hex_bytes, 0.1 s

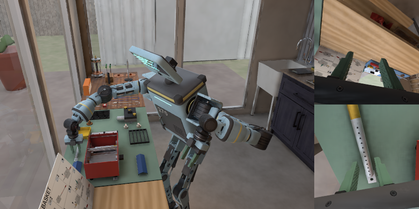R -548 1008 1322, 1 100 0, 99 -1 15, 33. L 137 752 910, -45 87 -23, 46 0 -89, 54. Base. Camera 1840, 0 45 90, 100 0 0

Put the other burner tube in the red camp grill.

7FF80083B80A8047FFB3E800800800800800800817800800800
